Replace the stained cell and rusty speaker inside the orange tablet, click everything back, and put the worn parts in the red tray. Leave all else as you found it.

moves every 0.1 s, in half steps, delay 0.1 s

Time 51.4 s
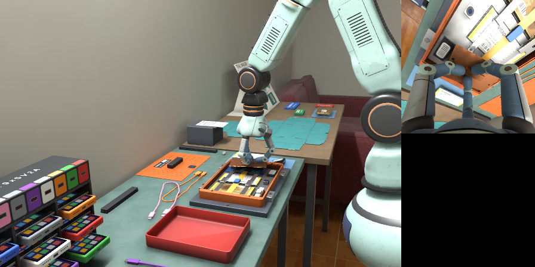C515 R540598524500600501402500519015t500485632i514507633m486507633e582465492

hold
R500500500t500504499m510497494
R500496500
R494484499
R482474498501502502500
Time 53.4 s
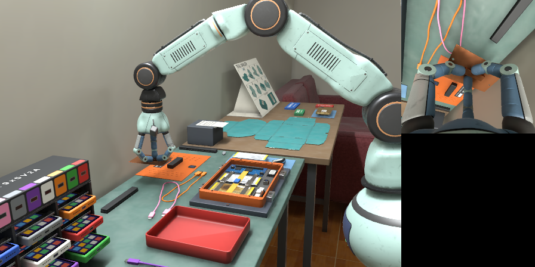C515 R464596519500600503407499537015t500485631i514507633m486507633e540499497

R486560500
R497556499
R500546500t500503499i489497493m511497493
R500532500
R501520502t500502500i492497495m508498495
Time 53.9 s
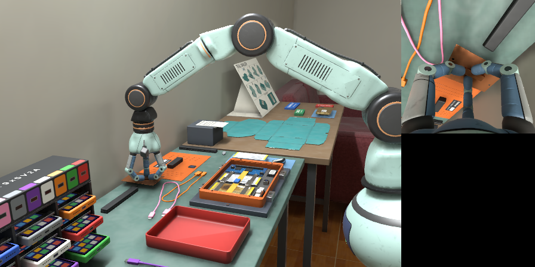C515 R461611519499600503407498537015t500485632i514507633m486508633e535506498

R501510502t500501499i497499498m503499498
Rt500499500i501501500m499501500
Rt500496500i503502500m497502500
Rt500494500i505503500m495503500
Rt500494500i505503500m495503500
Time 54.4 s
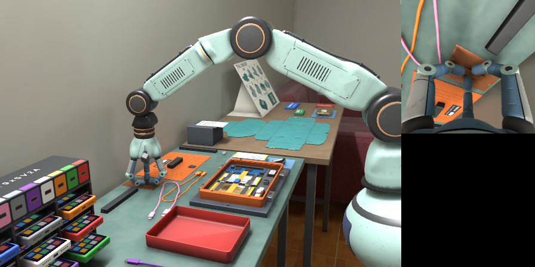C515 R461612519499600503407498537021t500482632i516509633m484509633e535507498

Ri503502500
Rt500498501
hold
hold
R500484500
R500464500
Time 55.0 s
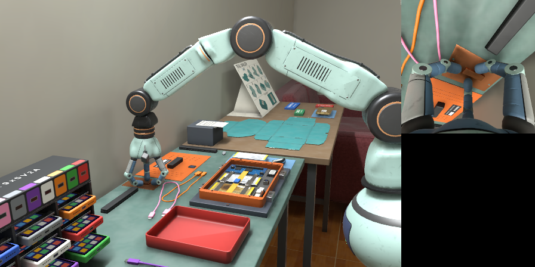C515 R461612519499600503407498537028t500478633i519511633m481511633e536506498

R502440499
R509426496t500495500i505503500m496503500
R538434488t500492500i507504500m493504500
R569454480499500498500
R591476474
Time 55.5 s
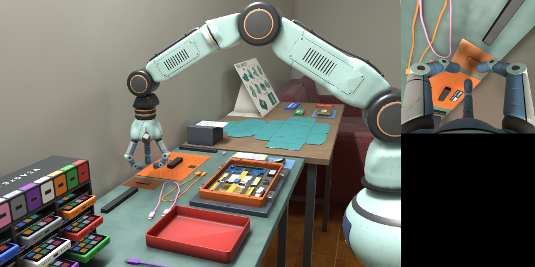C515 R466596517499600503407498537040t500472633i524514633m476514633e545493496

R601492470498500497500
R605500469
R605502469498502497500
R605502469
R605500469498500497500
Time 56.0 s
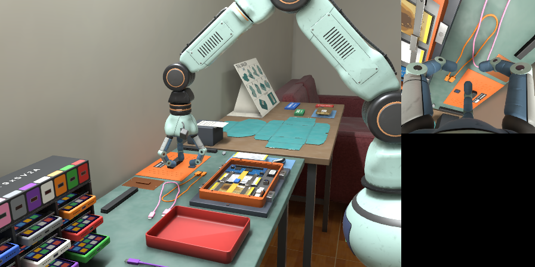C515 R497594508500600501408500538044t500470633i526515633m474515633e562476491

R605500469
R603502470498500497500
R603502470
R602502472498500497500
R588510473498500497500
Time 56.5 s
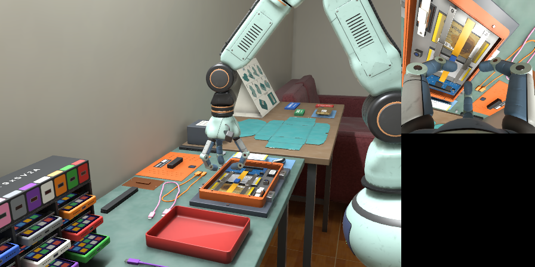C515 R522594501501600500408501538044t500470633i526515633m474515633e580466487

R567520481498500497500
R538528488
R517530496
R504522499
hold
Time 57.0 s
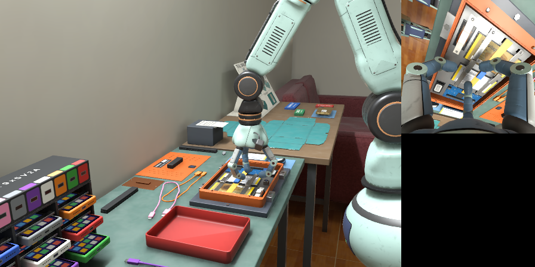C515 R535601497503600499408503538044t500470633i526515633m474515633e581465487

hold
hold
R499510498
R499520498
R499522498
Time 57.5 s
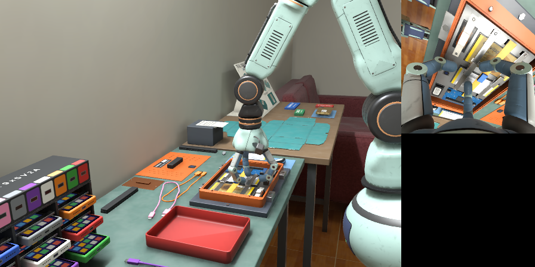C515 R535603497503600499408503538044t500470633i526515633m474515633e578466487

R497516499
R500510500
hold
R500502500500500500500
Rt500506500i495497500m505497500
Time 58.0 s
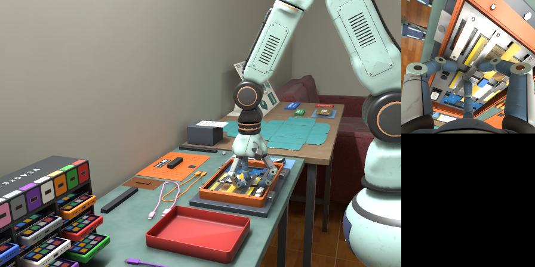C515 R535605497503600499408504538044t500470632i526515633m474515633e576467488

hold
Rt500505500
Rt500503500i500501500m500501500
Rt500503500i500501499
hold
Rt500503500
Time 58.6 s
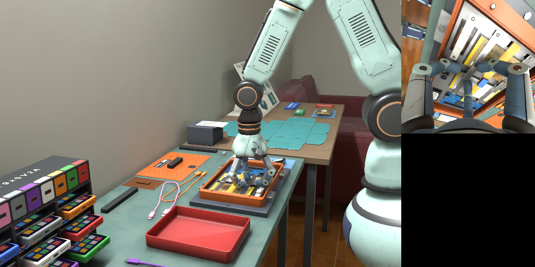C515 R535605497503600499408503538035t500478632i523514632m476514632e576467488

hold
Rt500503500
hold
Rt500502500
Rt500502500
Rt500502500
Rt500502500
Rt500502500
Rt500502500
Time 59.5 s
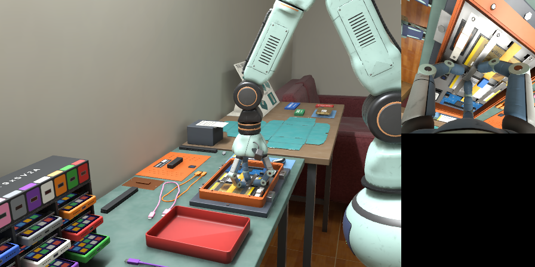C515 R535605497503600499408503538031t500486632i523514632m476514632e576467488

Rt500502500
Rt500502500
Rt500502500
Rt500502500
Rt500502500
Rt500502500
Rt500502500
Rt500503500
hold
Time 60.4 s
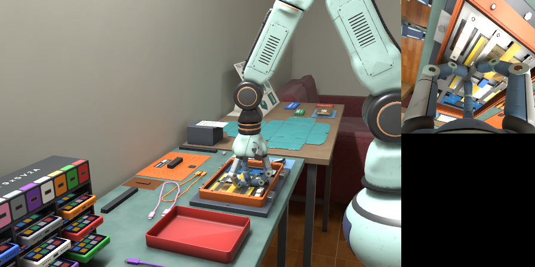C515 R535605497503600499408503538028t500490632i523514632m476514632e576467488

Rt500503500
Rt500503500
Rt500499500m501499500
Rt500508493i487492492m514492492
Rt500516485i475485481m525485481
Rt500522479i470483472m531482471
Rt500520481i472484476m529483475
Rt500517485i475486481m526485480
Rt500515487i478487484m523486483
hold
R500502500
hold
Rt500517485i476486482m524486481
Rt500519483i474485479m527484478
Rt500521481i472484475m529483474
Rt500521479i470483473m530482472
R500498500
hold
R500496500
Rt500520481i472484476m529483474
R500494500i472483475
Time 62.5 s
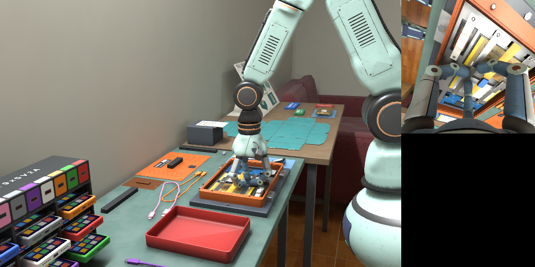C515 R535605497503600499408503538023t500493632i522513631m477513632e576467488

Rt500521479i470483473m530482472
R500492500
Rt500519482i473485478m527484477
R500498500t500516486i477487483m524486482
Ri478487484m523486483
R502498499m523486482
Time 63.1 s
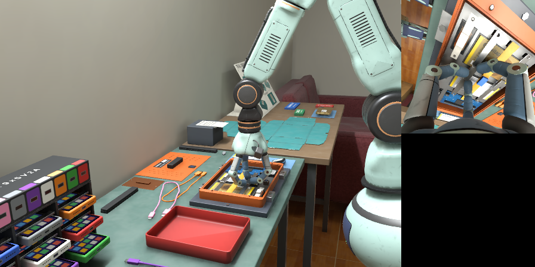C515 R535604497503600499408503538023t500493632i522513632m477513632e577467487

R502498499
R500496500
hold
R500498500
R500498500
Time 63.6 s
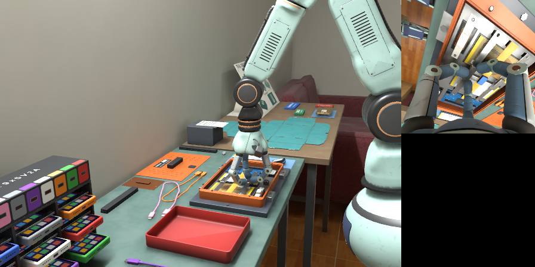C515 R535603497503600499408503538023t500493632i522513632m477513632e578466487

R500498500
R500496500
hold
R500498500
R500498500
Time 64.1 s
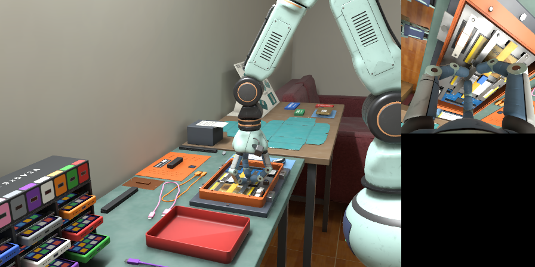C515 R535602497503600499408503538023t500493632i522513632m477513632e579466487

R500496500
R500494500
R500492500
R500488500
R500486500
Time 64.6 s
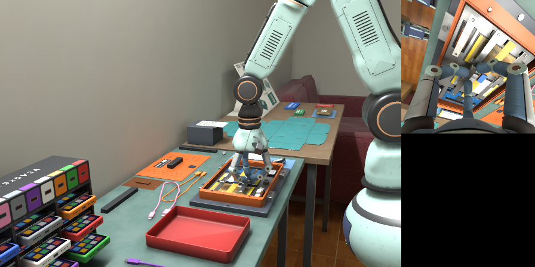C515 R535601497503600499408503538023t500493632i522513632m477513632e580465487

R500488500
R500490500
hold
hold
hold
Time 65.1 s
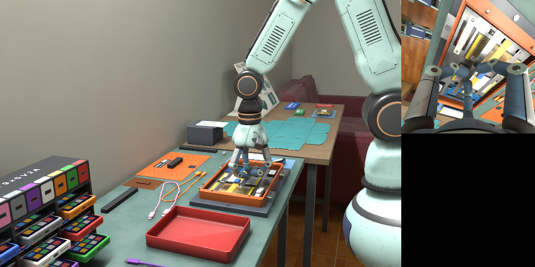C515 R535598497503600499408503538023t500493632i522513632m477513632e582464486

R497486502t500513489i482489488m519488486
R491474508t500511491i485491490m516489489
R473476528t500509492i487492492m514491490
R452484550501500502500t500508493i489493493m513492492
R438492565499500503500t500508494i490494494m511493493
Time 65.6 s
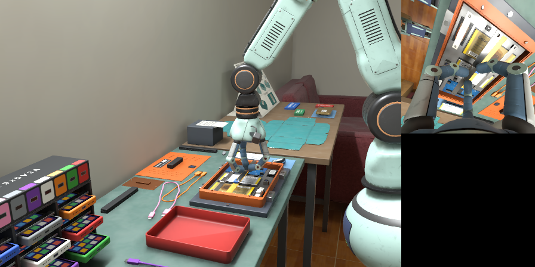C515 R531594501503600499408503538023t500492632i522512632m477513632e582465487

R433498572501500504500t500507494i491495495m510493494
R430500575
R429500573502498503500t500508494i490494494m512493493
R429500573t500506495i492495496m509495495
R430500575502500503500t500507494i491495495m510494494
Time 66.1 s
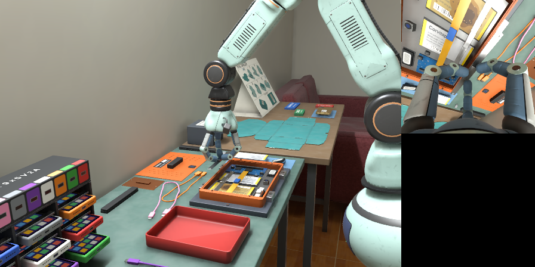C515 R512593520500600499407501537023t500492632i522512632m477512632e569472496

R430500572502500506500t500508494i490494494m511493493
R431504569t500509493i489493493m512492492
R443514558502500503500
R457528544502500503500t500508494i490494495m511493494
R473540528i489494494m512492493
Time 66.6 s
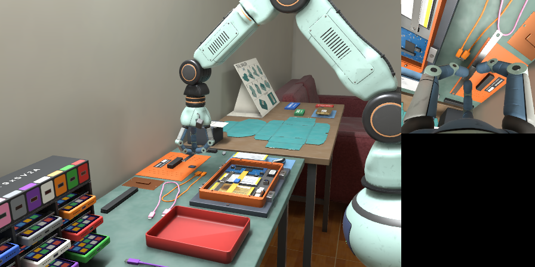C515 R494597539498600499407498537023t500492632i522512632m477512632e558483505

R487548516t500507494i491495495m510494494
R495544506t500506495i493496496m509494495
R498532501m508495496
R499518498
hold
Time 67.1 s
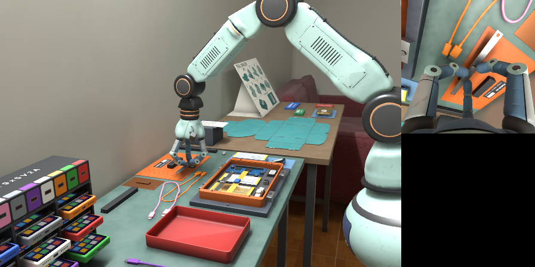C515 R492606541497600500407497537023t500492632i522512632m477512632e553489508

hold
hold
R500512500
R499524498
R499524498
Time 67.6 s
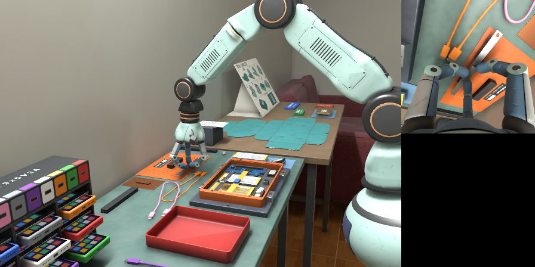C515 R492610541497600500407497537023t500492632i522512632m477512632e552490508

R500516500t500504497i495497498m506496497
R500510500t500502499i498499499m502499499
Rt500499500i501500500m499500500
Rt500496500i503502500m497502500
Rt500494500i505503500m496502500
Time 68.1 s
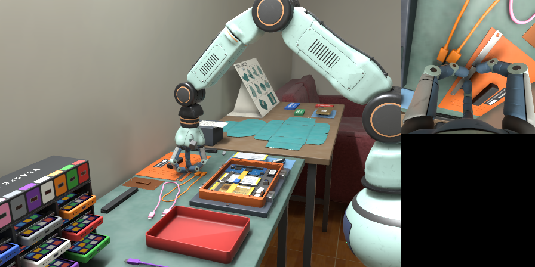C515 R492611541497600500407497537026t500491631i522513631m476513632e551491508

Rt500480501i509505504m493505505
R502502499t500478501i505503502m495504504
Rt500480501i499500500m494504505
Rt500489501i495498499m494504505
Ri495497499m493505505
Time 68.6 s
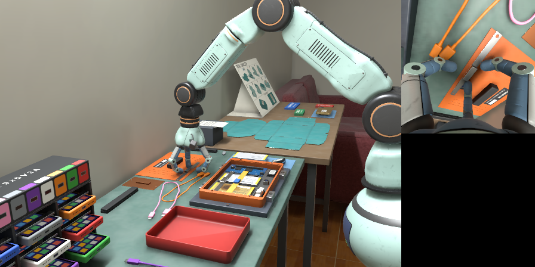C515 R492611541497600500407497537048t500465632i526515633m473515634e551491508

Rt500499500
Rt500502500m492506505
Rt500506500m491506505
Rt500507500m491507505
Rt500506500m490507505
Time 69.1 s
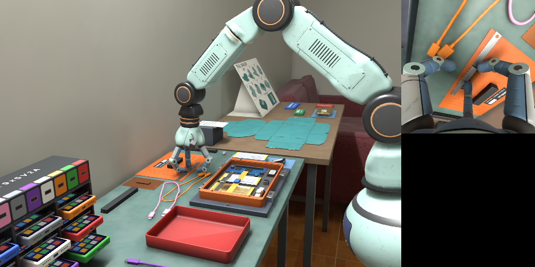C515 R492610541497600501407497537043t500470633i524514633m473515635e551491508

Rm489508505
R501504502m489508506
R501492502m489508506
R501476502m489507505
R503452501
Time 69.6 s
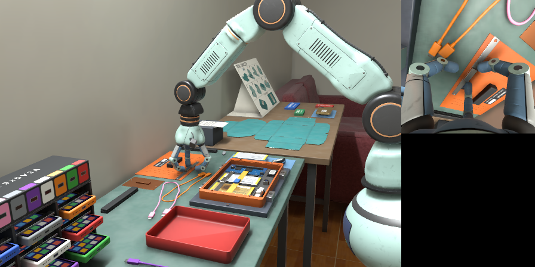C515 R492608541497600500407497537049t500473633i524514633m463522640e552489508

R507432493t500504500i497498500m507496494
R526440470m515491493
R547458448498500497500m515491494
R560478435499502496500m502498500
R567494428499502496500t500505497i492496496m505496497
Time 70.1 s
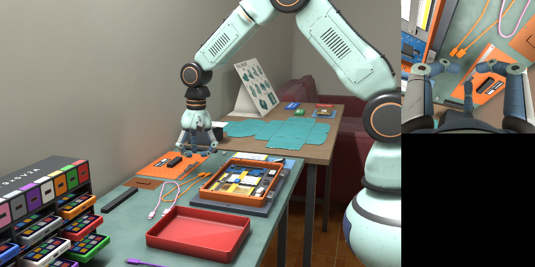C515 R501595531498600500407498538035t500477633i521512633m475515634e563478500

R571500423499500496500t500499500i499500500m505497498
R569500424497500495500t500499501i501501501
R569502424497500495500
R567502425498500494500m501499500
R559508433
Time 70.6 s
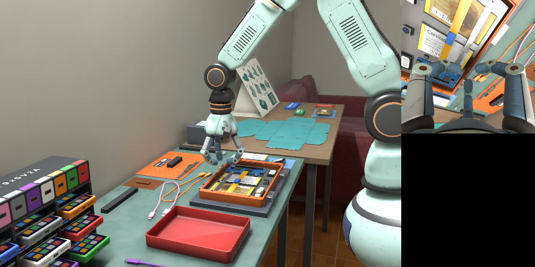C515 R521595509502600499407502538030t500477633i520512633m480512632e574468491

R547516448498502497500
R527526472
R509528489499500498500
R502518496
R500506500
